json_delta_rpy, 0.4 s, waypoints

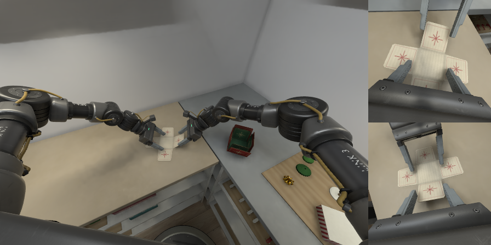R 562 92 844, -10 66 -75, 99 15 0, 66. L 548 191 817, 10 -66 -74, -99 -15 0, 87. Base. Camera 129 11 1425, 68 10 -73, 14 -99 0

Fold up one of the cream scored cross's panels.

{"right": {"position": {"x": -1.0, "y": 11.4, "z": 9.4}, "rotation": {"roll": 0.5, "pitch": -0.1, "yaw": 0.2}, "grip": 0.49}, "left": {"position": {"x": -0.1, "y": 0.2, "z": -2.6}, "rotation": {"roll": 0.1, "pitch": 0.3, "yaw": 0.0}, "grip": 0.79}}
